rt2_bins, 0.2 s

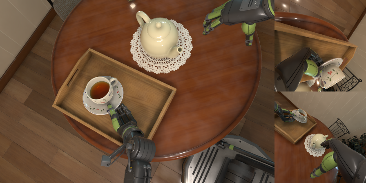R 384 -323 248, 0 0 -100, 100 9 0, 96, tips 15 -13 123, 21 105 124, 4 106 125, -12 107 122, -28 105 102. L 631 -4 76, 87 -49 -9, 1 -16 99, 2, tips 15 -35 124, 21 -53 125, 3 -51 124, -12 -48 122, -27 -50 109. Camera 398 38 775, 24 -19 -95, -87 -48 -12

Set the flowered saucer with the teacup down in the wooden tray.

0 128 128 128 128 128 128 0 128 128 128 128 128 128 128 128 128 128 128 128 128 128 128 131 128 117 133 140 128 255 128 128 128 128 128 128 128 128 128 128 128 128 128 128 128
